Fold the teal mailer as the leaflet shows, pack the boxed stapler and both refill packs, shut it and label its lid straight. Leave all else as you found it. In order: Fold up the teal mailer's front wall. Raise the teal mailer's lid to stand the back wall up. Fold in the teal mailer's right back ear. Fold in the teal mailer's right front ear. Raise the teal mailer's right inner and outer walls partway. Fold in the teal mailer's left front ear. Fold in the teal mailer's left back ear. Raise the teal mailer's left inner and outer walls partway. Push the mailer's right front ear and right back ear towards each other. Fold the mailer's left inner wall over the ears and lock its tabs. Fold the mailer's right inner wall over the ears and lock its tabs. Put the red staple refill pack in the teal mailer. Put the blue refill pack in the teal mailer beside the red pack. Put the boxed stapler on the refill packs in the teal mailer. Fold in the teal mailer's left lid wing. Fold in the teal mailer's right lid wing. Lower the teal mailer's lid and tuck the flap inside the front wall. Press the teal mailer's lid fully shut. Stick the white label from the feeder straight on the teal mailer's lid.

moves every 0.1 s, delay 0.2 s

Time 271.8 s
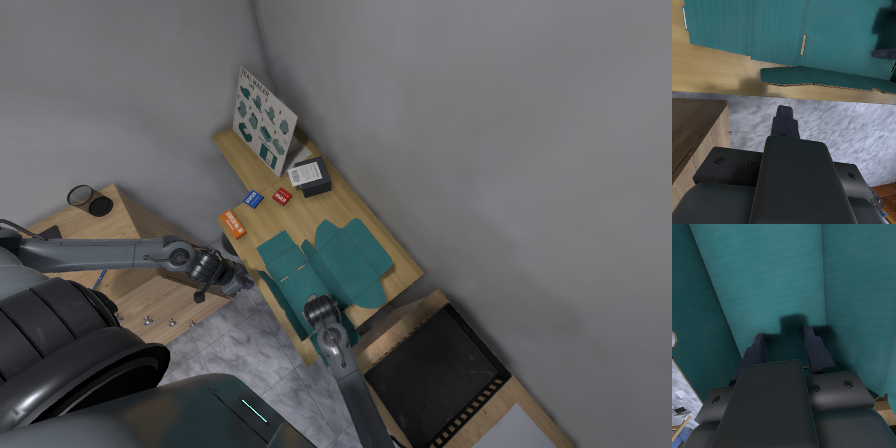C568 R481735270491599514582500557054e523651185 L428725286527596493553479418000e357601277 E535568

L515509531498500504500
L521500530497500505500
L528496522496500506500
L534493510496500507500
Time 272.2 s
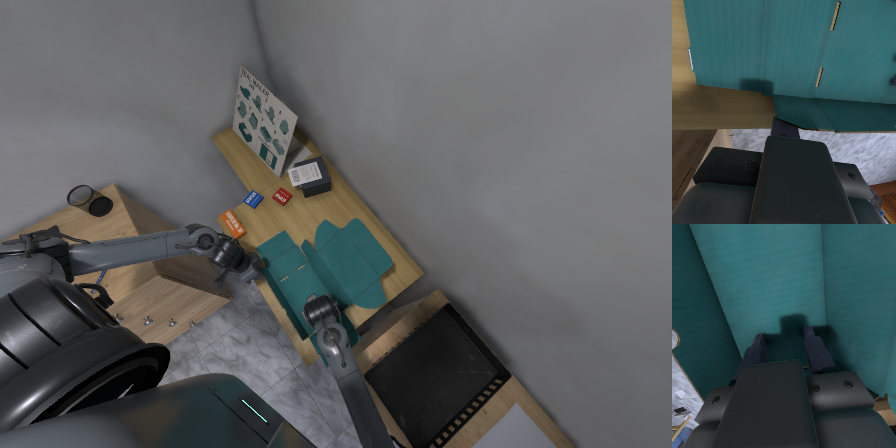C568 R481735270491599514582500557054e523651185 L434732297523597490553479418000e365615276 E535568

L536492497496500507500
L534496485499500507500
L529501477502500506500
L519506473504500505500
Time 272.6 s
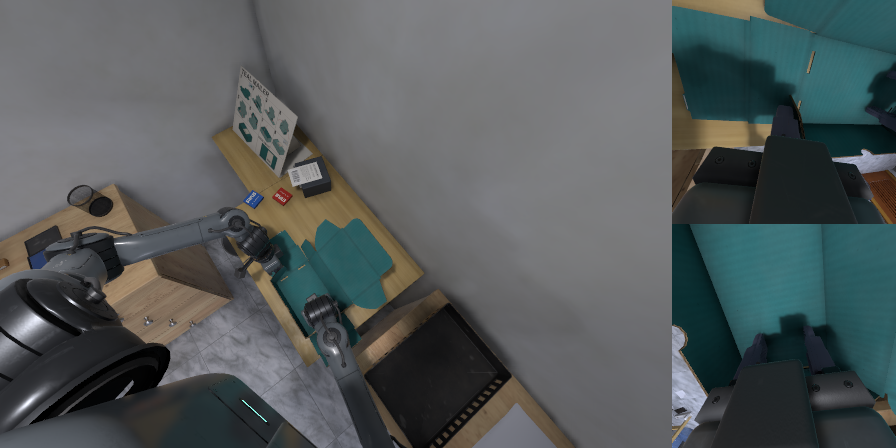C568 R481735270491599514582500557054e523651185 L449730299513598485555480419000e378626282 E535568

L510509474506499505500
L501509476505499504500
L496506480503500502500
L495503489
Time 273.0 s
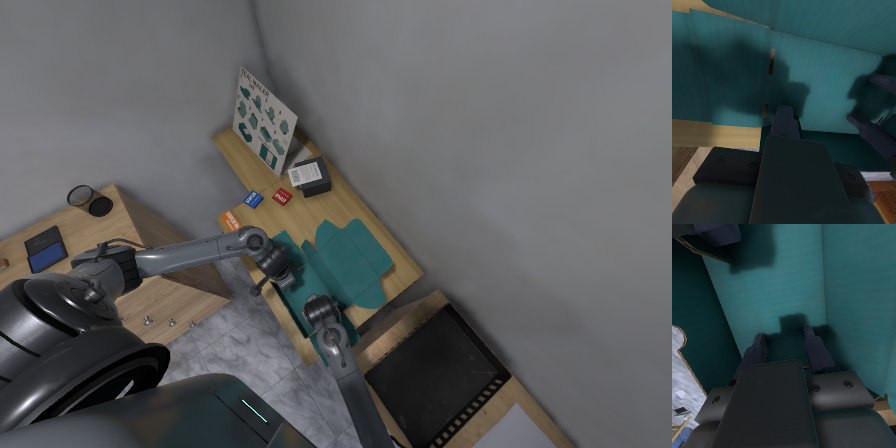C568 R481735270491599514582500557054e523651185 L457732288505600492557490418000e384633278 E535568

hold
hold
L499500500
hold
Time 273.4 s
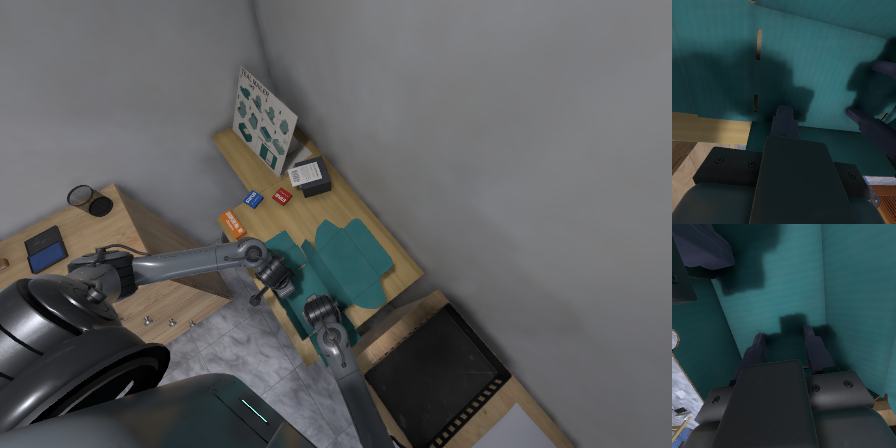C568 R481735270491599514582500557054e523651185 L456734284504600494557492418000e383633275 E535568

hold
L498501500
hold
hold
hold
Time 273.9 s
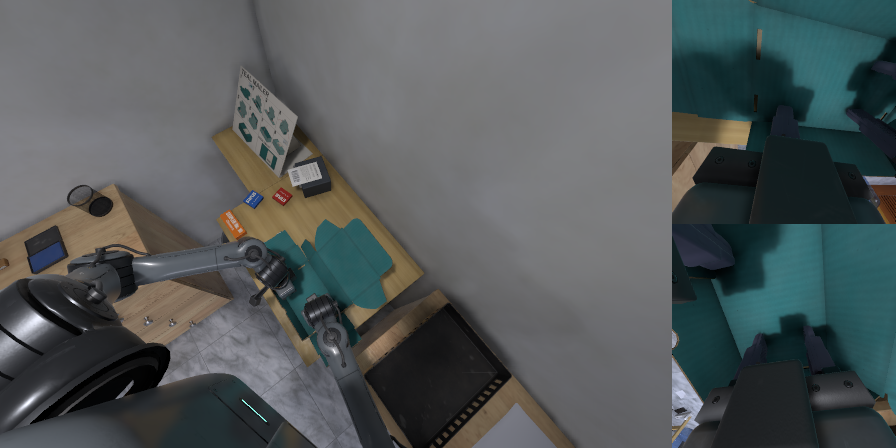C568 R481735270491599514582500557054e523651184 L456734284504600494557492418000e383633275 E535568

L496481511497500498500
L491462521494500496500
L485454522494500495500
L482457516493500496500
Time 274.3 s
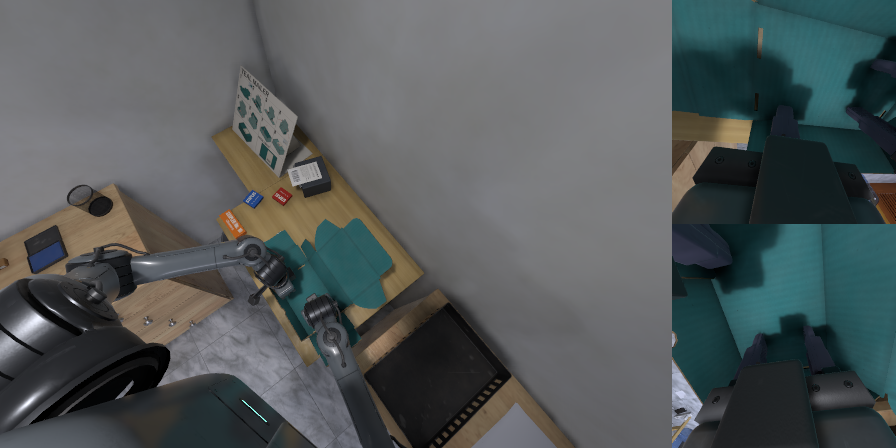C568 R481735270490599514582500557054e523651185 L455731286506599492557490418000e382632277 E535568

L486469525491500495500
L495483539490500493500e502486523
L501493546489500493500e513489530
L504499549489500493500e522491535
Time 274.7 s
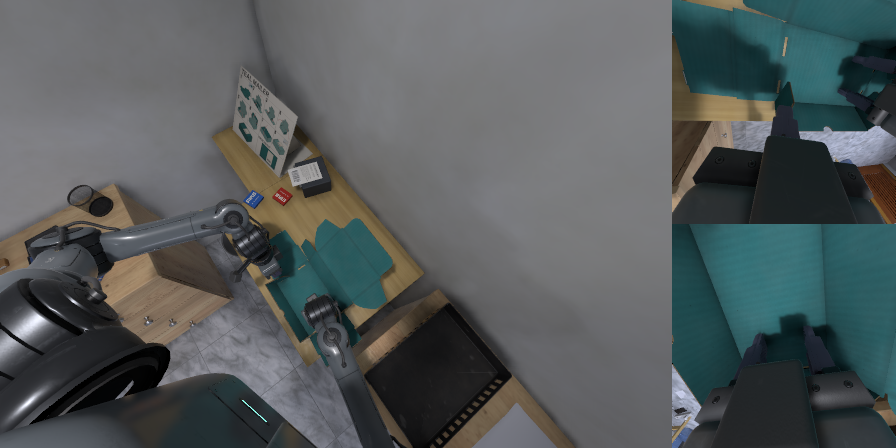C568 R481735270491599514582500557054e523651185 L449714293512598483556479420000e375621284 E535568

L508502549490500493500e531496534
L512504547490500493500e541498535
L523509538490500493500e551500534
L530513530491500495500e560500530
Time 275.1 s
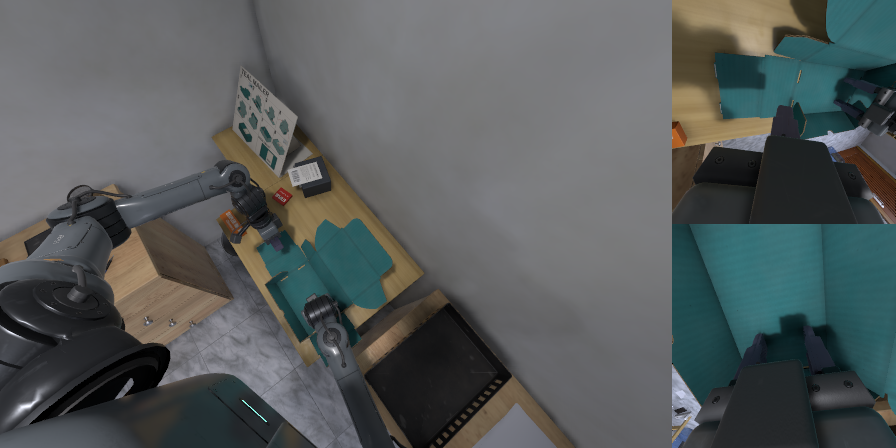C568 R481735270491599514582500557054e523651184 L451712317523591466552458425000e384618298 E535568

L526512520494500497500e554500523
L516507514e536498513
L510506508498499499500e527499508
L510506507498499499500e529499507
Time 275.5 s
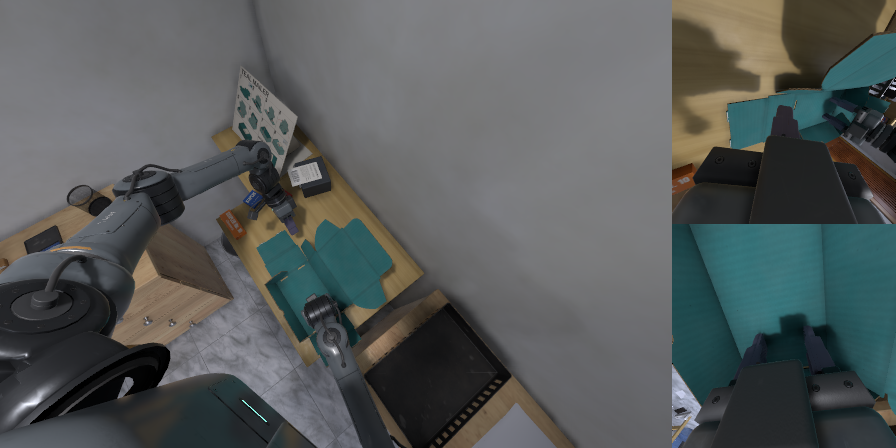C568 R481735270490599514582500557054e522651184 L462717330531583454547444432000e408618311 E535568

L510506507498500499500e534498506
L511507503497500499500e543498505
L511507502497500499500e554498501
L512507508499500499500e549498497
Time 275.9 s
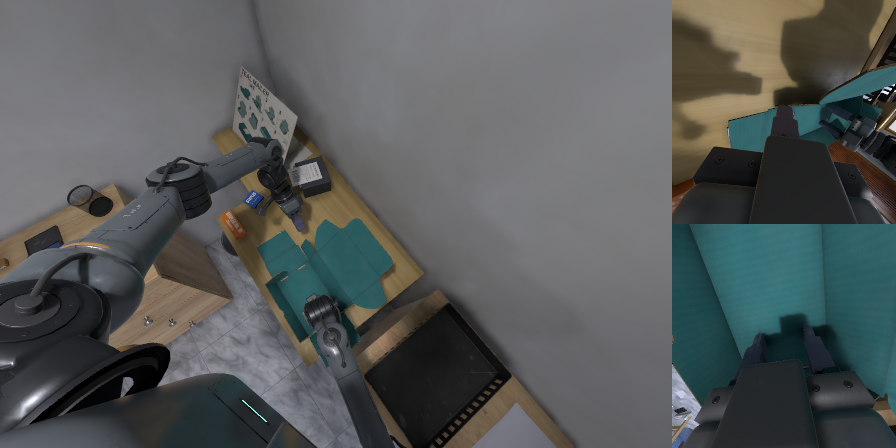C568 R481735270491599514582500557054e523651185 L467719333533581451547441434000e422617314 E535568

L514511508500499499500
L514516500499500499500
L511519491498500499500
L506521483e500510492
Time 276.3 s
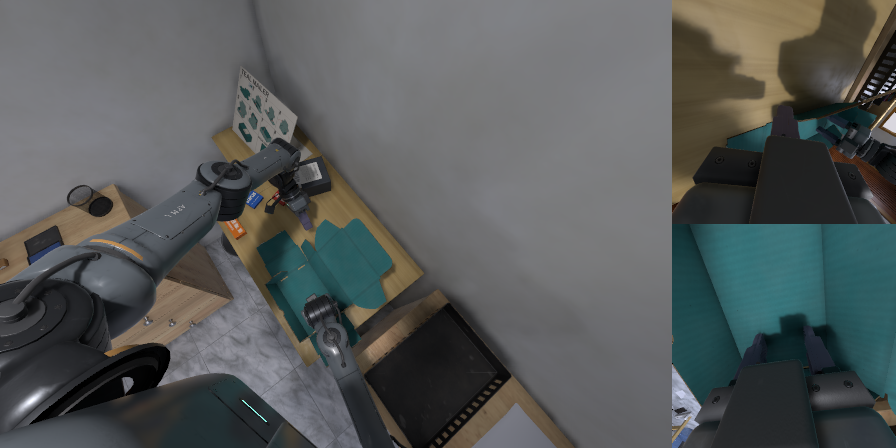C568 R481735270491599514582500557054e523651184 L474723335535579449546438436000e441617313 E535568

L495519478500500500500e487509496
L483511479501500499500e469505502
L474504480501500496500
L472499483503500492500
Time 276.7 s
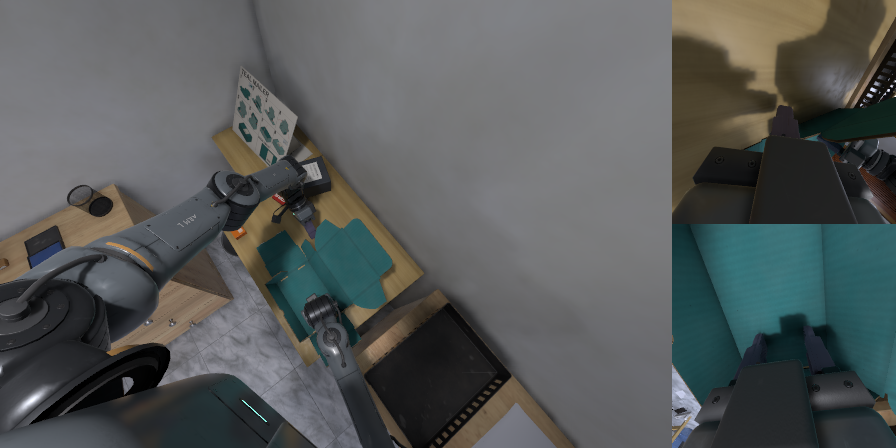C568 R481735270490599514582500557054e523651185 L476731329535577448545437437000e442621310 E535568

L473500479504501489500
L479496478507500488500
L486494475510499491500
L493493473513498498500e437494473
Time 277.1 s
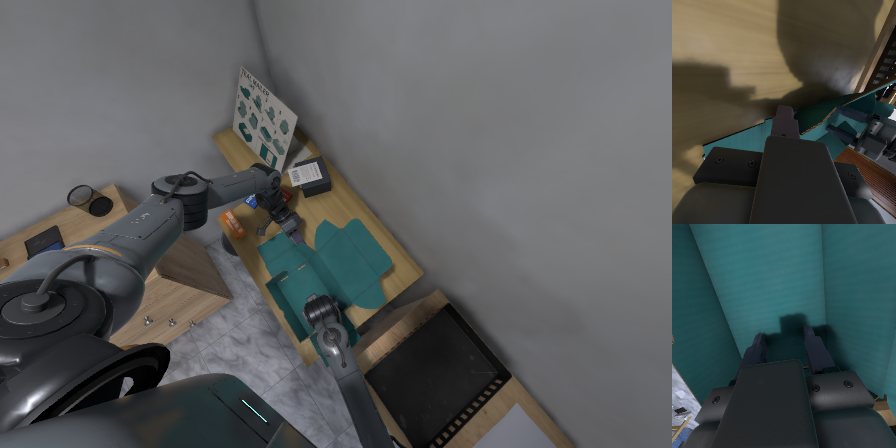C568 R481734270490599514582500557054e523651184 L466732321544575450538435434000e415622310 E535568

L500493474515497503500e449494472
L505496473518496509500
L509500472520494517500
L515504473518493521500
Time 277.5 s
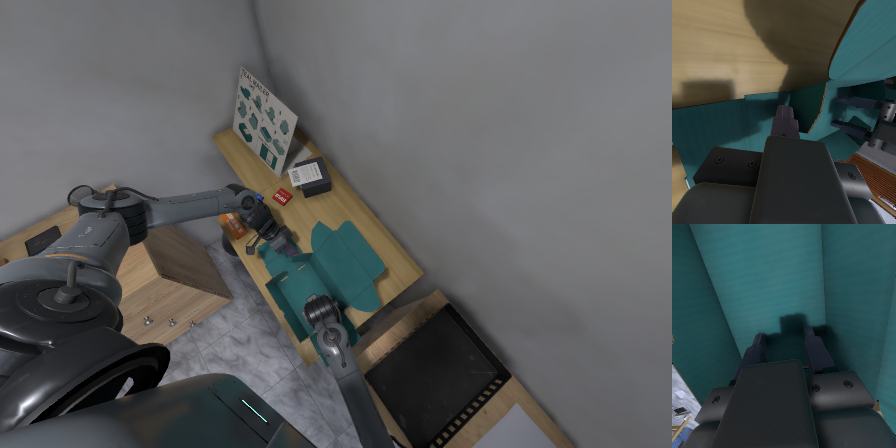C568 R481735270490599514582500557054e523651185 L462729310548581467536447423000e388620299 E535568

L518508476513495521500
L520510483508497518500
L519509491504498514500
L515507496501499509500
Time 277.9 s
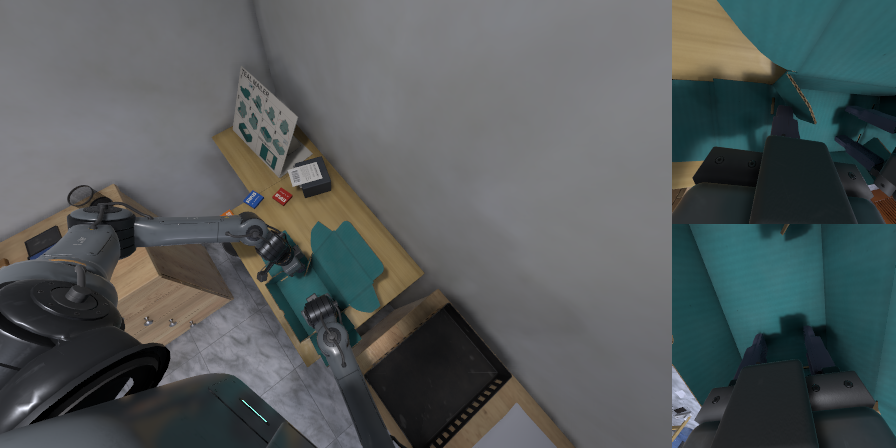C568 R481735270490599514582500557054e523651185 L468730300524597494553482417000e387624294 E535568

L507503498500500504500
hold
hold
hold
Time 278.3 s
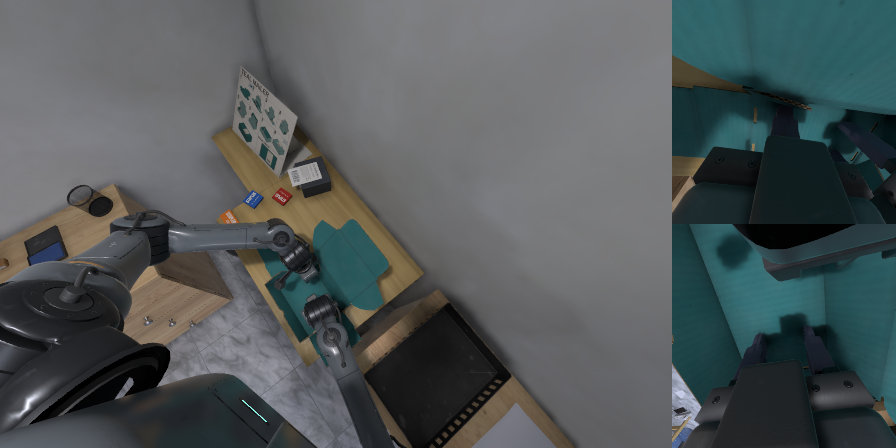C568 R481735270490599514582500557054e523651185 L474733297510599498557493418000e398631294 E535568

hold
L495482510498501496500
L491462520496501492500
L493455527496501492500
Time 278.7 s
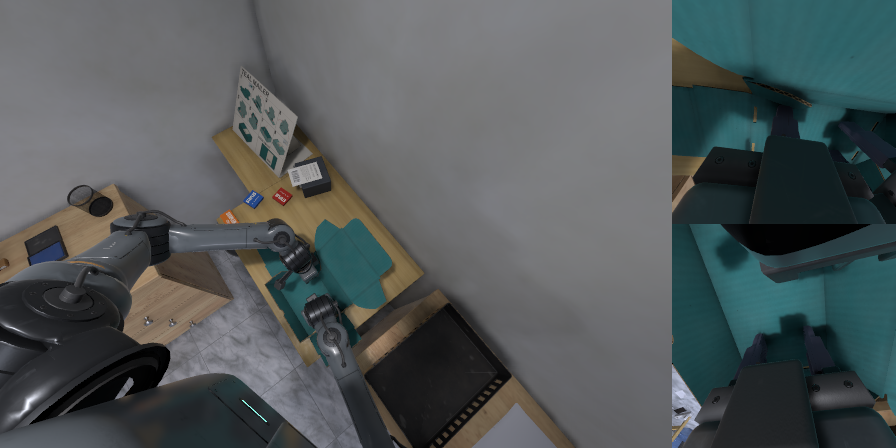C568 R481735270490599514582500557054e523651185 L474733297510599498557493418000e398631294 E535568

L498459526496501493514
L486471525496500498500
L468485522496500503532
L456496518496500506500
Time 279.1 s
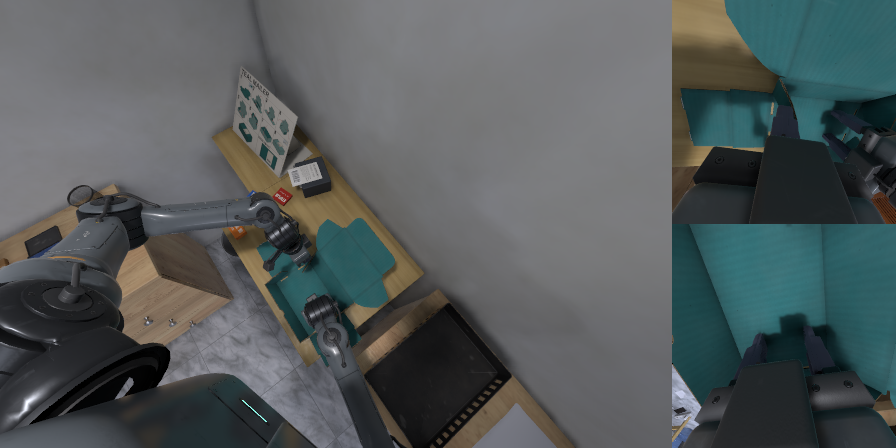C568 R481735270490599514582500557054e523651185 L472716307521597492554482418000e389621299 E535568

L450503516497500507540
L454514518499500507536
L460525521502500507534
L469534522504500505500
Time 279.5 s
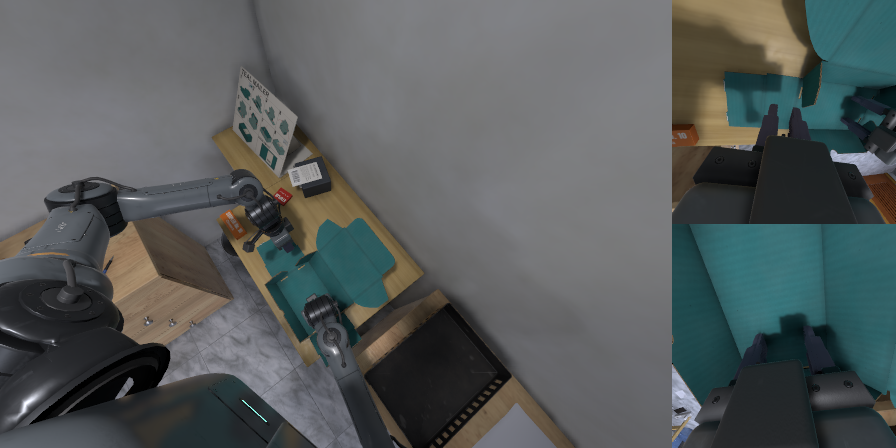C568 R481735270490599514582500557054e523651184 L455712316514598487555481419026e382612301 E535568

L477537521505500504500
L487524513
hold
L499500501501500501500
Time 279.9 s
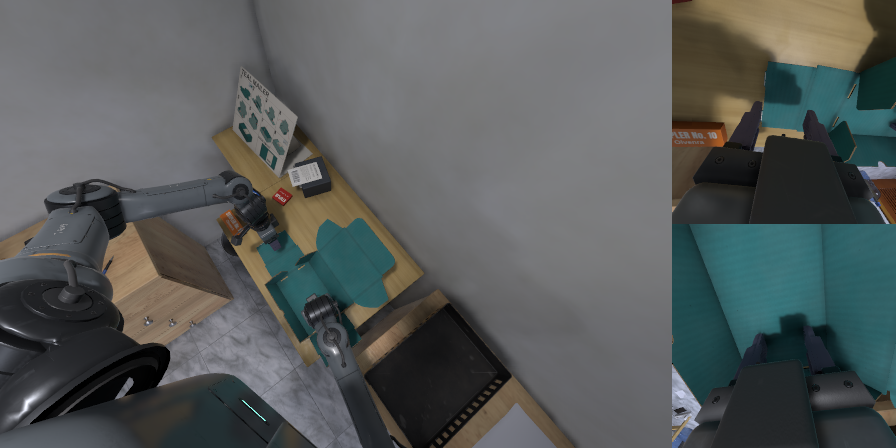C568 R481735270490599514582500557054e523651184 L441724325507599490557488418060e383615300 E535568

hold
hold
hold
hold
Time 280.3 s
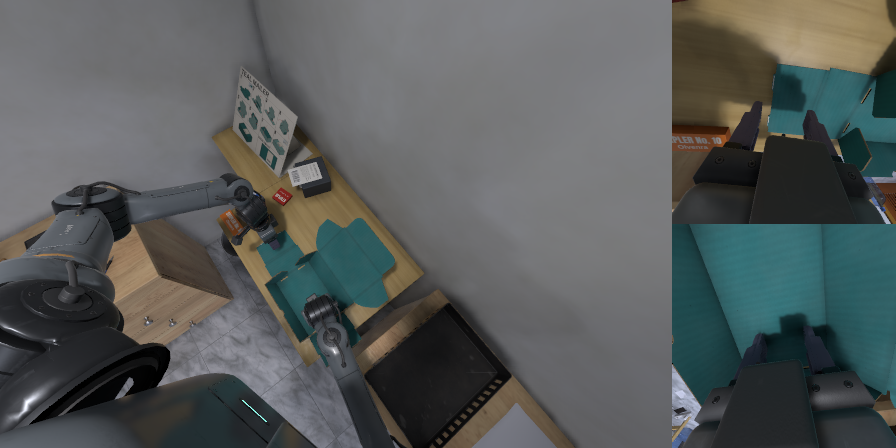C568 R481735270490599514582500557054e523651185 L439728327505600493557491418060e384616300 E535568

hold
L501511499
L502521497e509509499
L503519495
L502510496
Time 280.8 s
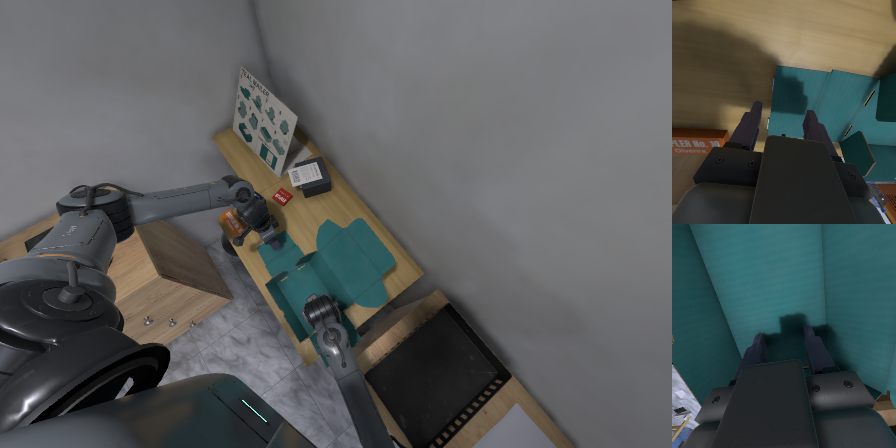C568 R481735270490599514582500557054e523651184 L440731326505600493557491418060e385617300 E535568

L503504494
L504501493
L503501494
hold
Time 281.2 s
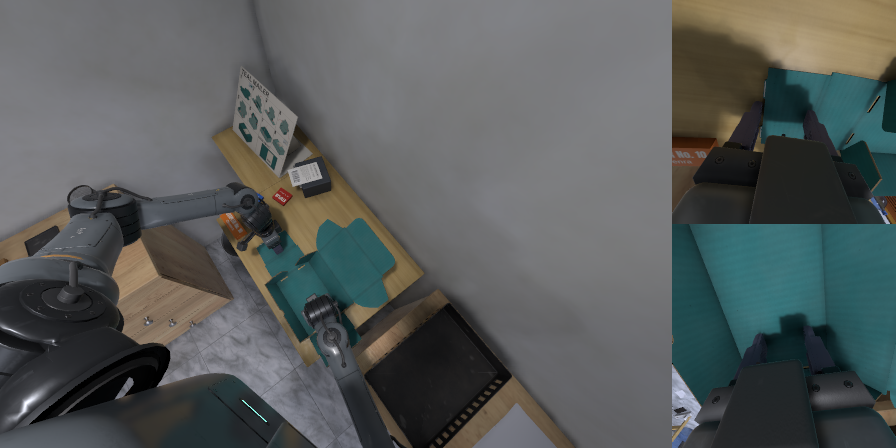C568 R481735270491599514582500557054e523651184 L441735324505600493557492418061e387619299 E535568

L502496496498500499500
L502489495497500498500
L504483493496501497500
L506481490496501497500
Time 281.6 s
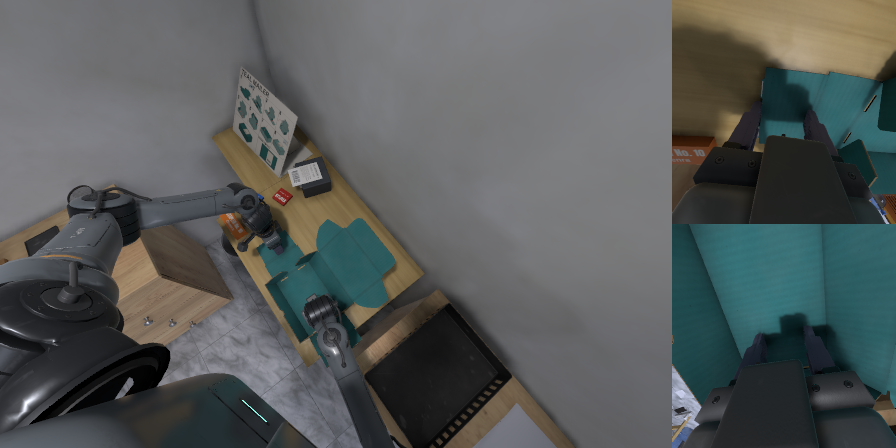C568 R481735270491599514582500557054e523651184 L442734324505600493557491418061e387619299 E535568

L508481486495500497500
L509484486495500496500
L501493497496501497500
L492504509
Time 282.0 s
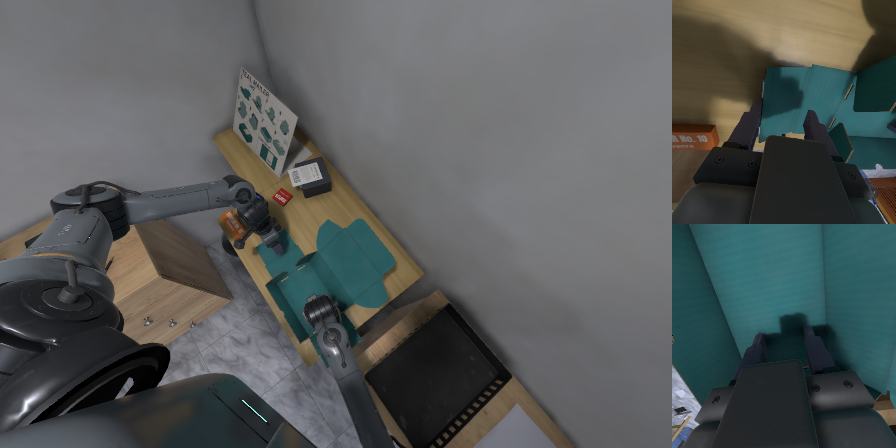C568 R481735270491599514582500557054e523652184 L443725322508599489557486419062e384615300 E535568

L490516513499500500500
L493523509501500501500
L498521502
L501514497500500500500
